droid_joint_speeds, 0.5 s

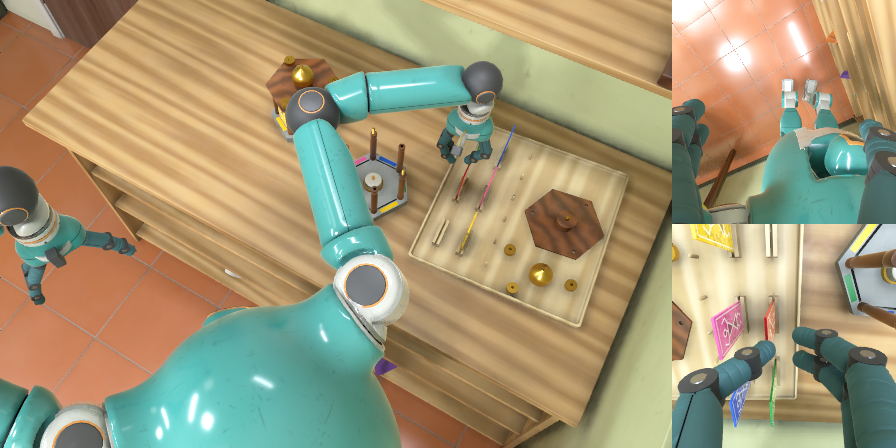R joints 113 30 103 106 84 90 29, 296 -582 154, 0 0 -100, 78 62 1, 14, tips 0 -16 145, 12 15 147, -12 15 147. L joints 131 72 -58 121 -47 106 -1, 300 146 377, 0 0 -100, 0 -100 0, 126, tips 0 75 145, 12 -74 147, -12 -74 147. Torso joints 437. Base. Camera -225 -51 1257, 41 -19 -89, -47 -88 -3

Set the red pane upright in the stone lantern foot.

[-0.05, 0.08, 0.03, -0.07, 0.02, -0.01, 0.03, 0.89, 0.000, 0.000, 0.000, 0.000, 0.000, 0.000, 0.000, 0.000, 0.000, 0.00, 0.00, 0.00, 0.00, 0.00, 0.00, 0.00, 0.00, 0.000, 0.000, 0.000, 0.000, 0.000, 0.000, 0.000, 0.000, 0.000, 0.000, 0.000, 0.000, 0.000]
